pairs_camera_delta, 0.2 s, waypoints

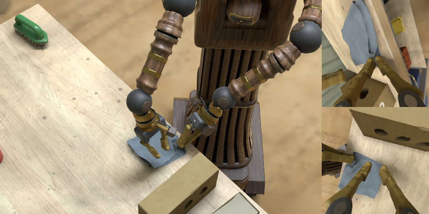R -2 130 1538, 28 69 67, -73 60 -32, 21. L 70 117 1630, -59 69 42, 65 10 76, 2. Camera 1422, 1 -58 -82

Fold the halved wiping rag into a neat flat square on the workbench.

R: position x=+0 y=+0 z=+0 | L: position x=+0 y=+1 z=+1 rotation rx=-0.4 ry=-0.5 rz=+0.0 grip=+2
